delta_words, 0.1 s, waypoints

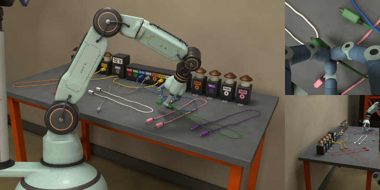R 108 536 1242, -35 89 31, 66 46 -59, 2, tips 0 -11 131, 7 0 134, -8 2 133. Base. Camera 582, 1 37 93, 100 -2 0

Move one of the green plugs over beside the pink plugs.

R right 8 up 16 near 22 tipnear 1 ccw 8 tipright 5 close 2t500501499i489497493m509498494 B500500500
